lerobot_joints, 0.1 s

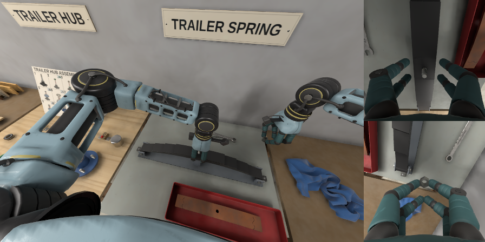R joints 111 58 -114 104 -80 82 -153, 472 -269 191, 0 0 -100, 96 28 0, 12, tips 18 -14 131, 19 14 130, -19 6 128, -19 -8 128. L joints 94 19 -104 107 90 -77 88, 379 1 124, 0 0 -100, -100 0 0, 56, tips 19 36 131, 19 -36 131, -19 -36 131, -19 36 131. Torso joints 711. Base. Camera 130 17 608, 63 15 -76, 23 -97 0
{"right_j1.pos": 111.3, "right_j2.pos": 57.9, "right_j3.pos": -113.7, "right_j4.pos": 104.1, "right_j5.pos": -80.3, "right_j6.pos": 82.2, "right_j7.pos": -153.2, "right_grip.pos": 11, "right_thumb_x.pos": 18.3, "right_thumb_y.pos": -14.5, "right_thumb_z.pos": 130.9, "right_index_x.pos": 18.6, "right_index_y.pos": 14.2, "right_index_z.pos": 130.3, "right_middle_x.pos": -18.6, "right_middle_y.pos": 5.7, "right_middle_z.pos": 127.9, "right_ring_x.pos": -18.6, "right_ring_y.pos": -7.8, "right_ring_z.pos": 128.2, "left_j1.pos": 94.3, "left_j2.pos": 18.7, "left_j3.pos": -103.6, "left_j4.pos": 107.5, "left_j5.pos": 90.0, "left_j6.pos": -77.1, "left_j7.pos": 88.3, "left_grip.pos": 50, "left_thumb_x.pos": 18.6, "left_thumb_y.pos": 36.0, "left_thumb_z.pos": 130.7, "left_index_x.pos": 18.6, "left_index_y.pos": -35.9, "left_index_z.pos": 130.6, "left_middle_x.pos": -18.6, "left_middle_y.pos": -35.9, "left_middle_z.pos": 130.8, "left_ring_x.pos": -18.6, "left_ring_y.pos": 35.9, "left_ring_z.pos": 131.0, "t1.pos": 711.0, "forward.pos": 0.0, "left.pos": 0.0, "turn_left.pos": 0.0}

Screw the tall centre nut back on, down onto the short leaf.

{"right_j1.pos": 111.2, "right_j2.pos": 56.9, "right_j3.pos": -113.3, "right_j4.pos": 105.3, "right_j5.pos": -80.2, "right_j6.pos": 82.1, "right_j7.pos": -153.1, "right_grip.pos": 0, "right_thumb_x.pos": 18.3, "right_thumb_y.pos": -8.3, "right_thumb_z.pos": 128.9, "right_index_x.pos": 17.6, "right_index_y.pos": 4.9, "right_index_z.pos": 126.5, "right_middle_x.pos": -18.6, "right_middle_y.pos": 3.6, "right_middle_z.pos": 126.7, "right_ring_x.pos": -18.6, "right_ring_y.pos": -4.8, "right_ring_z.pos": 126.9, "left_j1.pos": 97.1, "left_j2.pos": 20.4, "left_j3.pos": -100.3, "left_j4.pos": 109.1, "left_j5.pos": 93.6, "left_j6.pos": -80.3, "left_j7.pos": 87.8, "left_grip.pos": 51, "left_thumb_x.pos": 18.6, "left_thumb_y.pos": 37.0, "left_thumb_z.pos": 130.7, "left_index_x.pos": 18.6, "left_index_y.pos": -36.3, "left_index_z.pos": 130.6, "left_middle_x.pos": -18.6, "left_middle_y.pos": -36.3, "left_middle_z.pos": 130.8, "left_ring_x.pos": -18.6, "left_ring_y.pos": 36.0, "left_ring_z.pos": 131.0, "t1.pos": 711.0, "forward.pos": 0.0, "left.pos": 0.0, "turn_left.pos": 0.0}
